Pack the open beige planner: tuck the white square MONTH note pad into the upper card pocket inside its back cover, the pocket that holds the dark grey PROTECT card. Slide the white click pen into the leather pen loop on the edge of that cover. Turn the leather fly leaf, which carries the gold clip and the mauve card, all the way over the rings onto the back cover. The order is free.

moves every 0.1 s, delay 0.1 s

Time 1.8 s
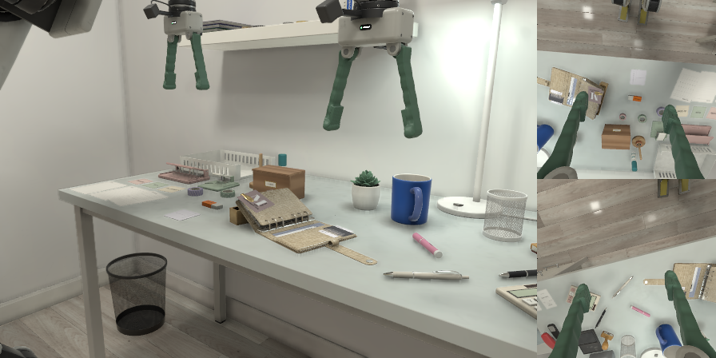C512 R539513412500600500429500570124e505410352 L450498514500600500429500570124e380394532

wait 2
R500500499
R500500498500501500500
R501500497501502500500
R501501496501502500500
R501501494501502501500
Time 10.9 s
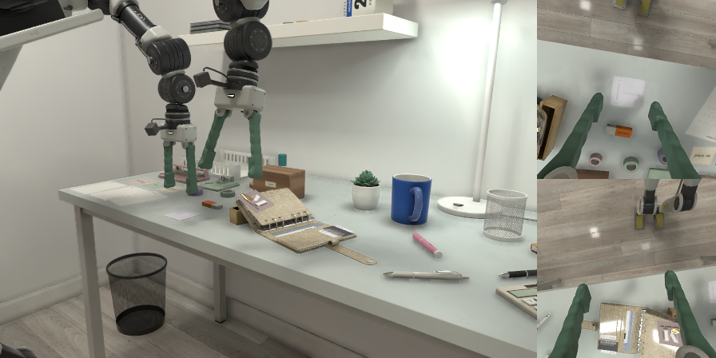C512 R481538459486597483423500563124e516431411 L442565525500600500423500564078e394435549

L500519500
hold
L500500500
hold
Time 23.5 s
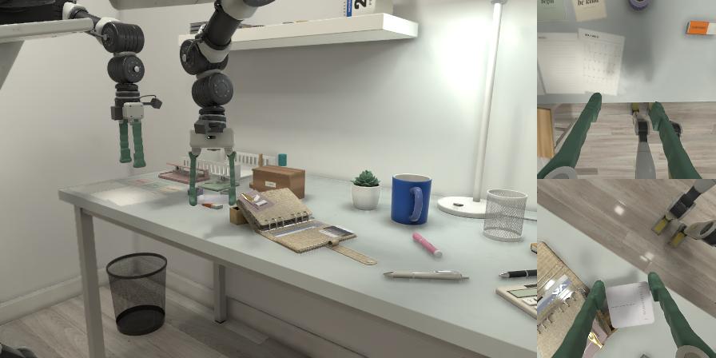C512 R471562486502597477400500492072e496445451 L404550548500600500565500424083e346442579

R537493492500481499500e511493487
R536495491500482499500e511493486
R536495490500482499500e510489486
R536493491500481500500
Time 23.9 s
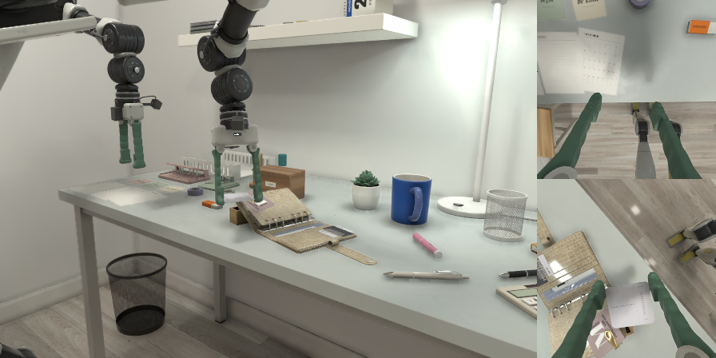C512 R487559482508597479406500465072e501441445 L404550548500600500565500424083e346443579

R536495491500481500500
R536495492500482500500
R536496494500482499500
R535497497500481499500e510497485
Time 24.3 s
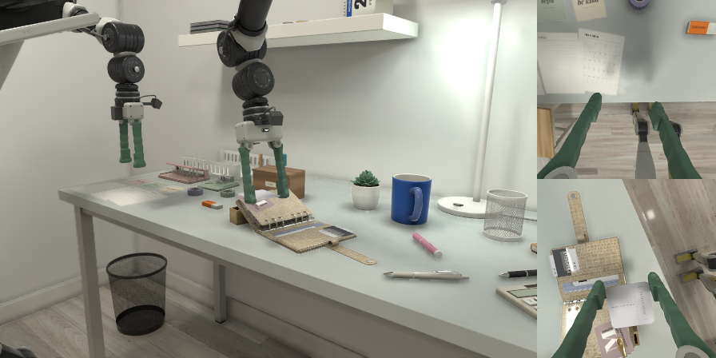C512 R503557478513597482420500440072e505436438 L404550548500600500565500424083e346442579

R533499501500481499500e511506486
R533500504500482500500e510507488
R532502507500482499500e506506493
R531503511500481499500e505509496
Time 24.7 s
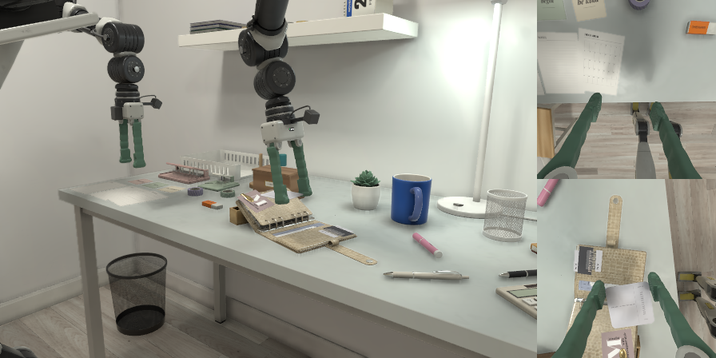C512 R517556479518597486440500420072e509437432 L404550548500600500565500424083e346442579

R530506513500481499500e505513498
R530506515500481499500e504515499
R529507516500481498500e503516499
R529506517501481498500e503514498
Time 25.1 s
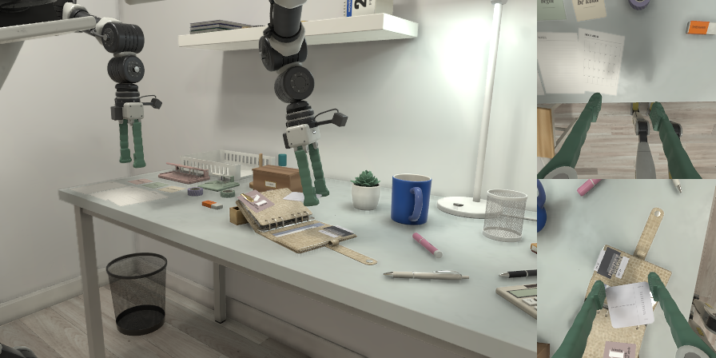C512 R530559485522597491465499406072e510442431 L404550548500600500565500424083e346442579

R529506516500482499500e500511501
R530504517500482499500e499511502
R528508516500481499500e500515502
R529507517501481499500e500514503
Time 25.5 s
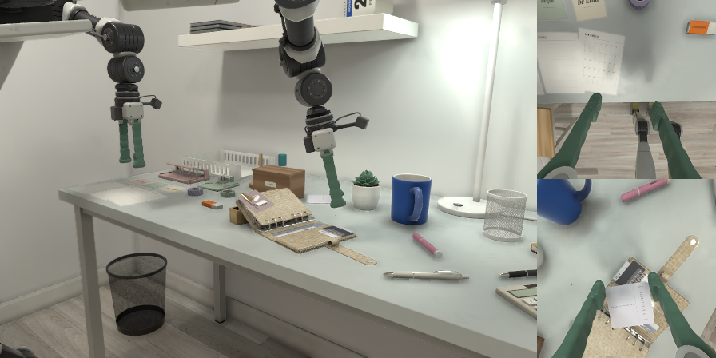C512 R543561492525597497492499400072e511448432 L404550548500600500565500424083e346442579

R528508516500481499500e498516504
R527508515500481498500e497515504
R523512513501481498500
R519515511501481498500
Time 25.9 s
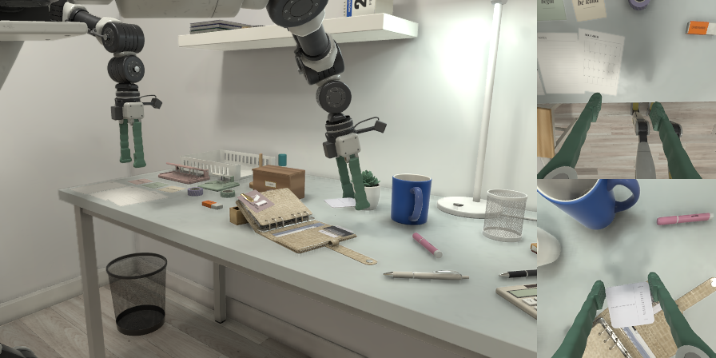C512 R555565499526597505521499402072e510455435 L404550548500600500565500424083e346442579

R516518509501482498500e500518499
R514519508501482498500e501521498
R513521507501481499500e499522498
R511518507501482499500e498519499
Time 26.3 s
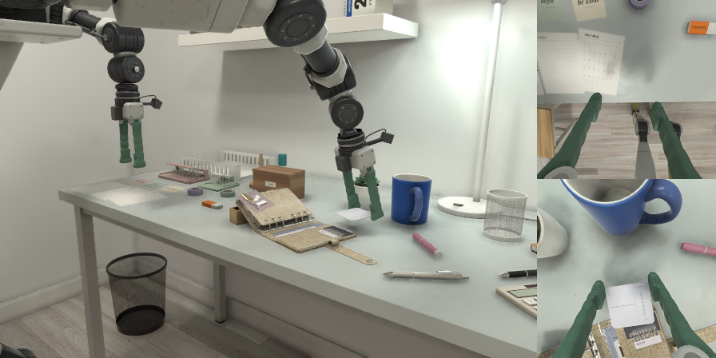C512 R562573503525596512547499412072e509463436 L404550548500600500565500424083e346442579

R506511504501489499500
R502504502
hold
hold
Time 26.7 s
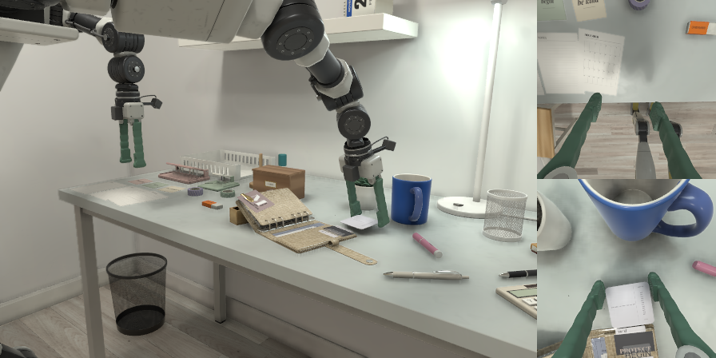C512 R564577504524596517558500419072e508468436 L404550548500600500565500424083e346442579

hold
R500502500
R499504501501500499500
R498506501
R499505501
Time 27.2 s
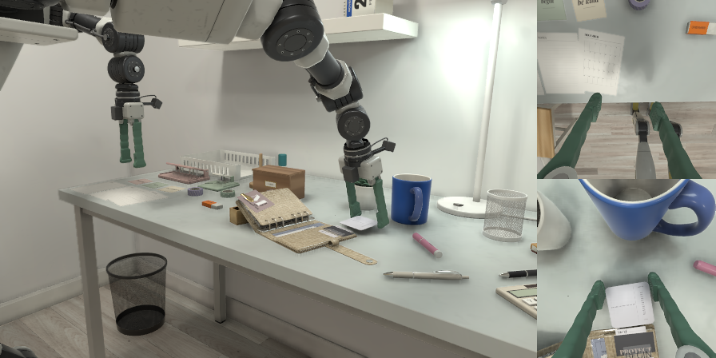C512 R564578505524595517558500419072e508469436 L404550548500600500565500424083e346442579

R499504501
hold
R498501499
R497501498
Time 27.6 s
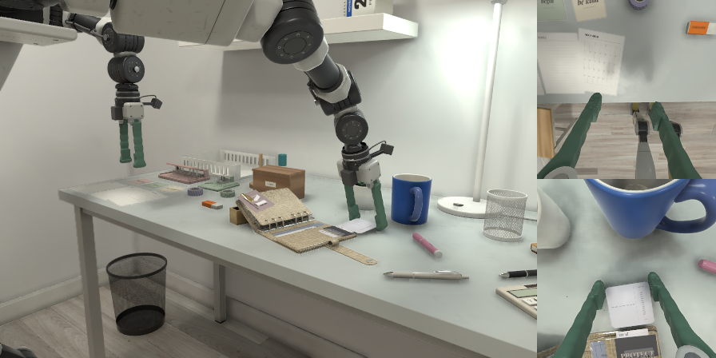C512 R564579505525595517558500419072e508470436 L404550548500600500565500424083e346442579

R497501498
R497500498
R497500498
R497500498
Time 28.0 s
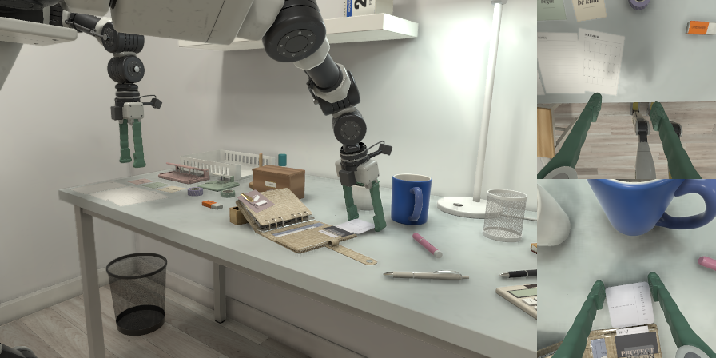C512 R562579504525595518558500419072e509469434 L404550548500600500565500424083e346442579

hold
hold
hold
R501500500498500502500
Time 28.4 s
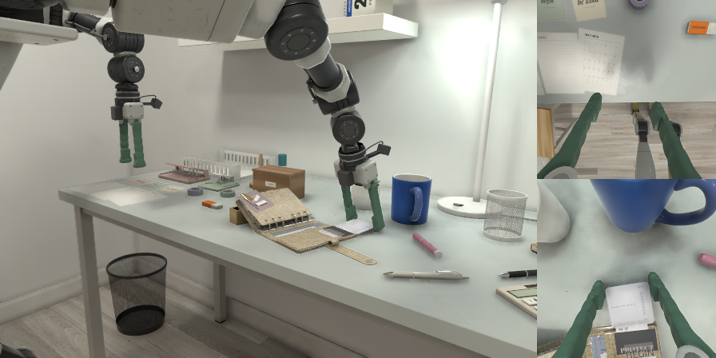C512 R561579504525595517558500419072e510469433 L404550548500600500565500424083e346442579

R501499500497500503500
R499499500498500502500
R499499499499500501500e498505500
R497500498
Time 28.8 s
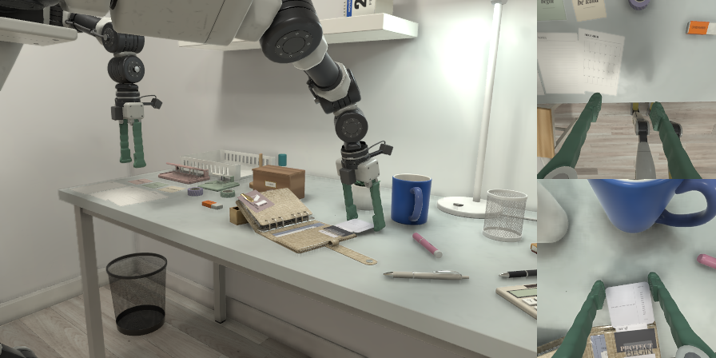C512 R562579503522596515558499419072e508470437 L404550548500600500565500424083e346442579

R496501496
R494500496
R495499496
R496500498
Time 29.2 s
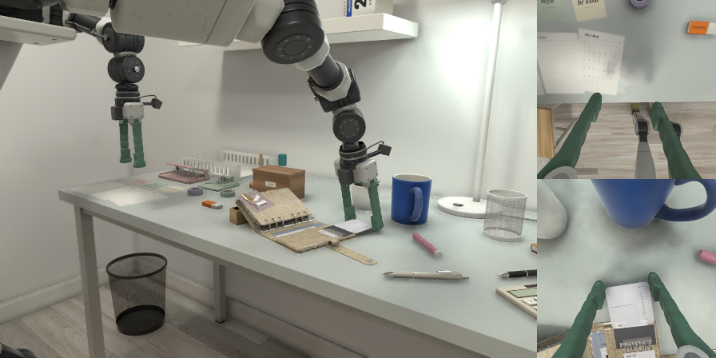C512 R560579502522597515558499419072e509470434 L404550548500600500565500424083e346442579

hold
R500500500
hold
R501500500
